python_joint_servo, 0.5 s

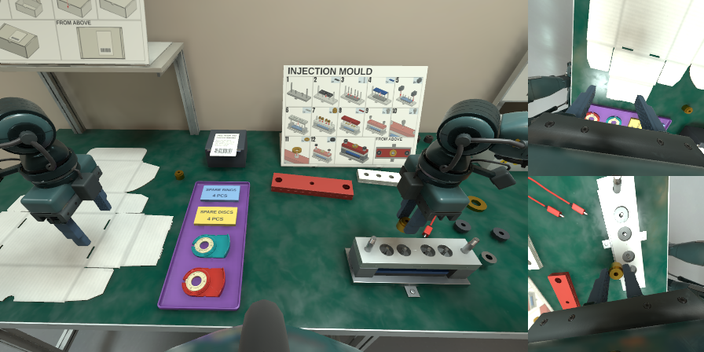R joints 104 63 -111 116 -88 79 -38, 406 -277 135, 0 0 -100, -100 1 0, 25. L joints 114 68 -122 115 -86 78 -47, 399 323 141, 0 1 -100, 100 -2 0, 70. Torso joints 372. Base. Head 0 43. Camera 112 0 525, 73 0 -68, 0 -100 0
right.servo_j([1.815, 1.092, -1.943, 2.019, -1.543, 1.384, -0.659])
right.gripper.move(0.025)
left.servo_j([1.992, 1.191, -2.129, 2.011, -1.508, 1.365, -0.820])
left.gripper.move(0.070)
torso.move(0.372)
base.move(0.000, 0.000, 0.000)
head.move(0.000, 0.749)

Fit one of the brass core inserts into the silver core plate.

right.servo_j([1.847, 1.167, -1.927, 2.122, -1.531, 1.434, -0.621])
right.gripper.move(0.001)
left.servo_j([1.993, 1.191, -2.129, 2.011, -1.509, 1.365, -0.819])
